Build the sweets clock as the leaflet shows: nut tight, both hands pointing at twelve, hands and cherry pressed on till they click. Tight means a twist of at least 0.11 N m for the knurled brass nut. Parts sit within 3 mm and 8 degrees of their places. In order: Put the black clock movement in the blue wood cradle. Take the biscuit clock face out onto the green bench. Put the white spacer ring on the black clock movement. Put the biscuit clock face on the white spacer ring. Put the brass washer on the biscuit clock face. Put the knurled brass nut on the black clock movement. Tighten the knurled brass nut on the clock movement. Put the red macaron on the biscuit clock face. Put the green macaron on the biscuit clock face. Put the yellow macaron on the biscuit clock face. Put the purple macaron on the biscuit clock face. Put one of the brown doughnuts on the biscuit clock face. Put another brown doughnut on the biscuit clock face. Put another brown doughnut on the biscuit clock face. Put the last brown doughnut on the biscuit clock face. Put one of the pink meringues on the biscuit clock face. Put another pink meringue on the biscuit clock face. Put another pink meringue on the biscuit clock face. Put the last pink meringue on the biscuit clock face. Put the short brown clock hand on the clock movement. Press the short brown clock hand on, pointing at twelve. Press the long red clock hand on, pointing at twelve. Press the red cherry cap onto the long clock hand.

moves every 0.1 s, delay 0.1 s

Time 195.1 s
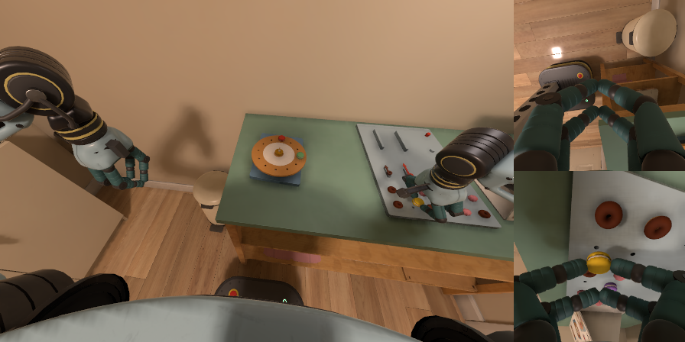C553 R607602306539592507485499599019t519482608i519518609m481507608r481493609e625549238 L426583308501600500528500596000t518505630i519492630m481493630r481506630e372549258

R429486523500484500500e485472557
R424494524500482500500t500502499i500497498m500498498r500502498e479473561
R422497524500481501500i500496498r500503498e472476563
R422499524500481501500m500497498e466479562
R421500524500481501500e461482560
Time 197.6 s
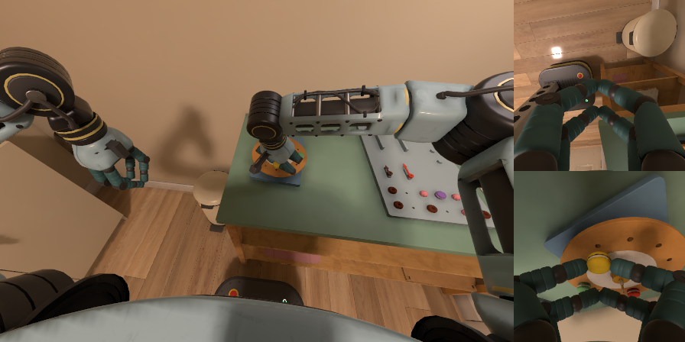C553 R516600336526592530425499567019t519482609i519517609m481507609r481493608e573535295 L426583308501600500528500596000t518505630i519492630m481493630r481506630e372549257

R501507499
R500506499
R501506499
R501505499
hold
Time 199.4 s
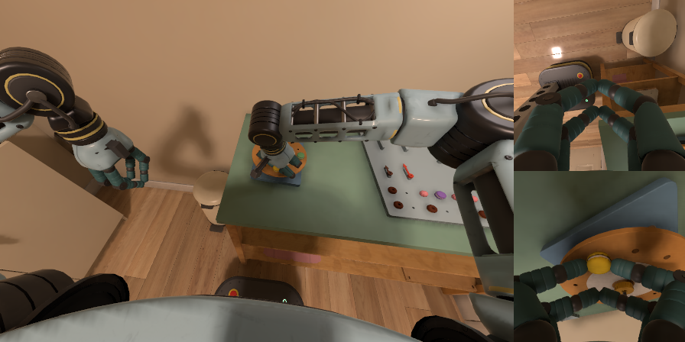C553 R516604336526592530425499567020t519482609i519518609m481507609r481492609e573537296 L426583308501600500528500596000t518505630i519492630m481493630r481506630e372549257

Rt500491502i500509502m500517500r500484500
Rt500490504i500511503m500517501r500483501
Rt500491505i500510504
Rt500492504i500508503
Ri500507502
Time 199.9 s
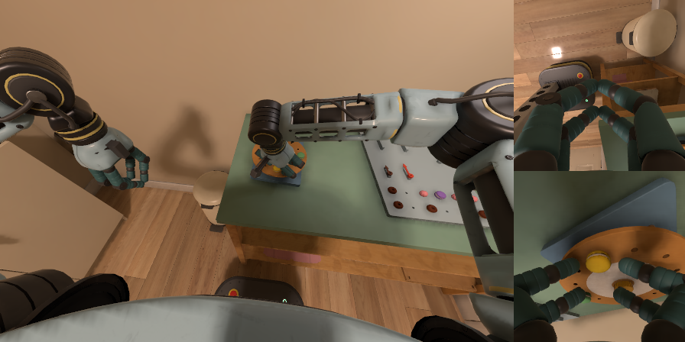C553 R516603336526592530425499567037t519473611i519527611m481524610r481475610e573537296 L426583308501600500528500596000t518505630i519492630m481493630r481506630e372549258

R502502500500500500500i500506502
Rt500499500i500500501m500499500r500501500
Rt500503498i500495498m500496498r500504498
Rt500504498r500505498
R501501499i500494497
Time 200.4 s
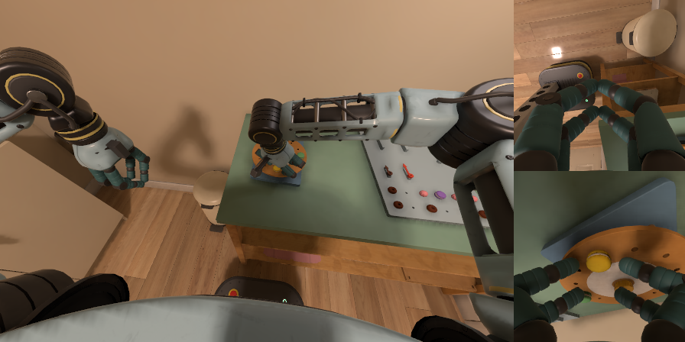C553 R516603336526592529425500567033t519475610i519524610m481522609r481477609e573537296 L426583308501600500528500596000t518505630i519492630m481493630r481506630e372549258

R502495499t500502499i500498499m500499500r500501500
R503486498m500501501r500499501
R516479496500502500500t500498500i500504501m500504502r500495502
R538477493500504500500t500498501
R561481489500509500500r500497501e548489478
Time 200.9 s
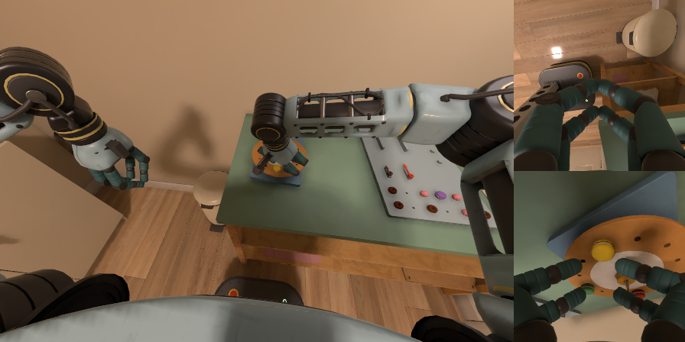C553 R521598335526592529427500568033t519475610i519524609m481524610r481476610e578534294 L426583308501600500528500596000t518505630i519492630m481493630r481506630e372549257

R577488486500514500500e558493470
R584495484500519500500e559498465
R587498482499521499500e558504460
R588499482499522499500e554507456
R588500482499523499500e550510453
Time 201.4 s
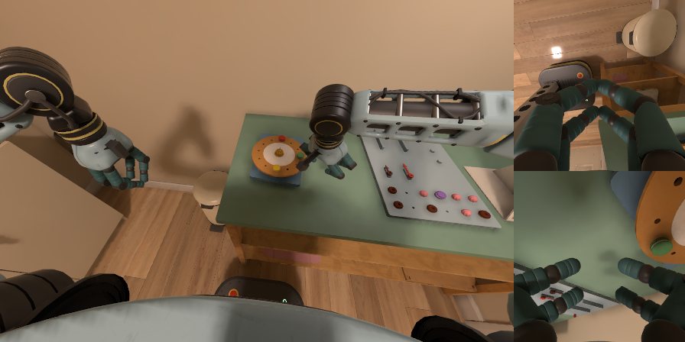C553 R550595330531592523442499581035t519474610i519525610m481525610r481475610e597533283 L426583308501600500528500596000t518505630i519492630m481493630r481506630e372549257

R588500481499524499500e545511450
R588500481499524499500e539512449
R588501481499524499500
R588500481499523499500
R588500481500523499500
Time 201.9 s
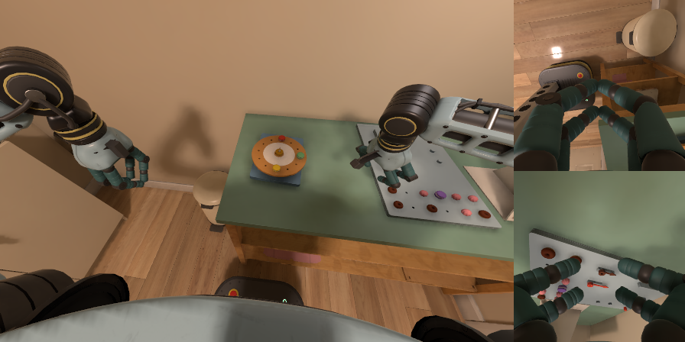C553 R589595322537592510474499597035t519474610i519525610m481525610r481475610e618539258 L426583308501600500528500596000t518505630i519492630m481493630r481506630e372549257

R589500480500523499500
R588502480500523499500
R588504480499523499500
R580511483499519499500
R566522486499514499500
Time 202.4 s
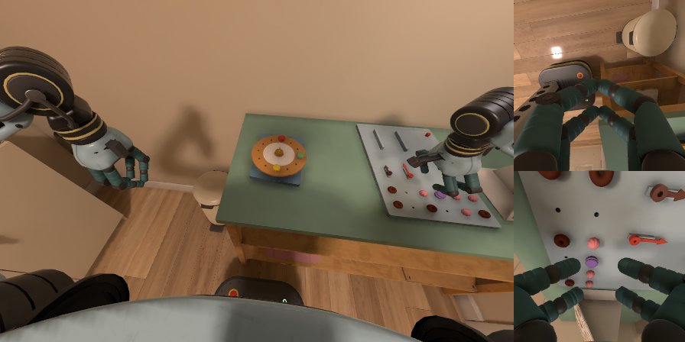C553 R625597315537593498505500600035t519474610i519525610m481525610r481475610e624547242 L426583308501600500528500596000t518505630i519492630m481493630r481506630e372549258

R546527490500508499500
R526526493
R511520496
R504511498500501499500
hold
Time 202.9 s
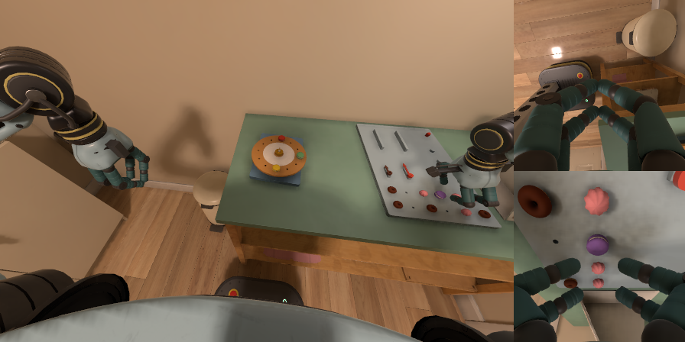C553 R636606312538593495512500599035t519474610i519525610m481525610r481475610e624549239 L426583308501600500527500596000t518505630i519492630m481493630r481506630e372549258

R500501499
hold
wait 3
R499499499
R498499500
hold
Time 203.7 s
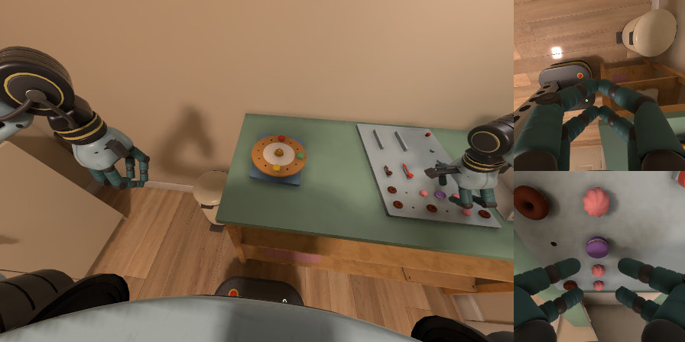C553 R636606312538592495513500599035t519474610i519525610m481525610r481475610e625549239 L426583308501600500528500596000t518505630i519492630m481493630r481506630e372549258

hold
hold
hold
R499504498500500499500t500501499i500498499m500499499r500502499
R498508497t500503499i500495498m500496498r500504498
R498511497t500501499i500498499m500499499r500501499 Lm500503499
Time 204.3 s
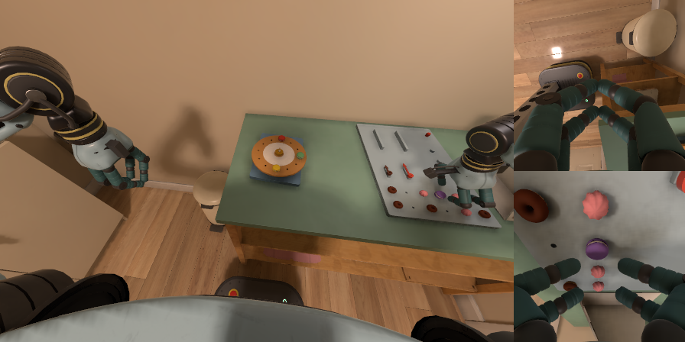C553 R636607312538592495513500599032t519476609i519524609m481524609r481476609e625549239 L426583308501600500528500596000t518505630i519492630m481493630r481506630e372549258

R499510498t500503498i500496498m500496498r500504498
R499508499t500499500i500501501m500501501r500499501
R499506499t500499501m500501501r500499501
Rt500499501i500502501r500498501
Rm500501500
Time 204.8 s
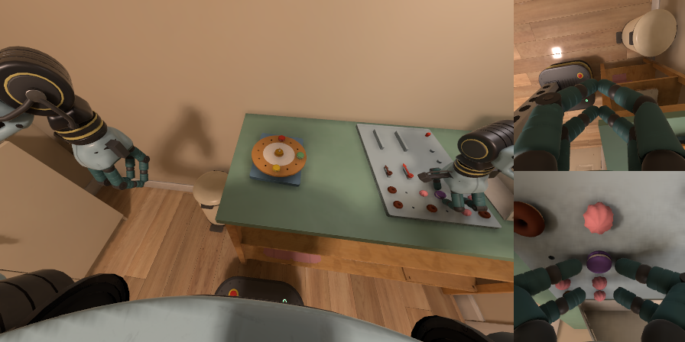C553 R636611312539592495513500599030t519476609i519523609m481523609r481477609e625550239 L426583308501600500528500596000t518505630i519492630m481493630r481506630e372549258

R500501499
Ri500501500
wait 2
Ri500501501
Rt500505500i500496501m500495500r500505500
hold
Rt500505500i500495500m500495500r500505500
Rt500505500i500495500m500495500r500505500
Rt500503500i500495500m500495500r500505500
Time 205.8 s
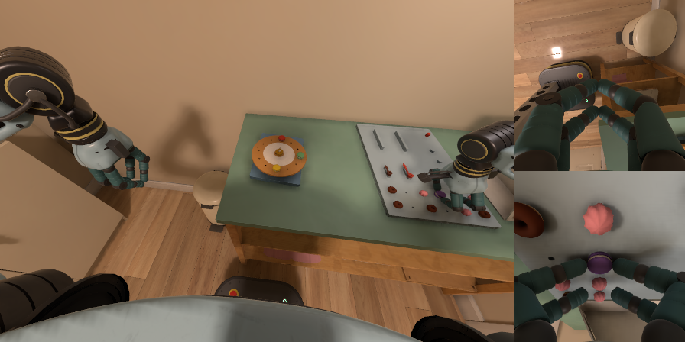C553 R636611312538592495513500599021t519482609i519519609m481519609r481481609e625550239 L426583308501600500528500596000t518505630i519492630m481493630r481506630e372549258

Rt500499500i500501500m500495500r500505500
Rm500495500r500505500
Rm500495500r500505500
Rm500495500r500505500
Rm500495500r500505500
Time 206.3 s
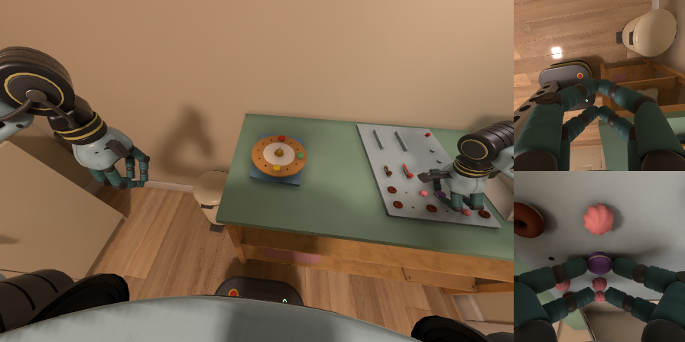C553 R636611312538592495513500599022t519481609i519520608m481512609r481488609e625550239 L426583308501600500528500596000t518505630i519492630m481493630r481506630e372549258

Rm500495500r500505500
Rm500495500r500505500
Ri500499500m500499499r500501499
Rt500502499i500497499m500498498r500502498
Ri500496498m500498497r500502497
R500499499t500503499m500497498r500503498
R500498499
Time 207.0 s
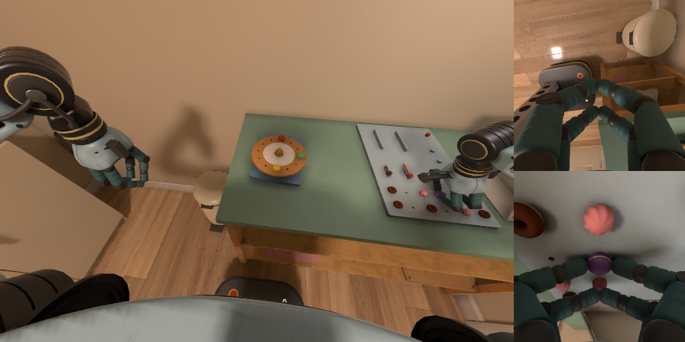C553 R636611312539592495513500599020t519482608i519519608m481507608r481493608e625550239 L426583308501600500528500596000t518505630i519492630m481493630r481506630e372549258

R500497499t500501500i500498500m500499499r500501499 Lr500496499
R500494500
R500488500
R498480500
R490466503501497500500e499492501
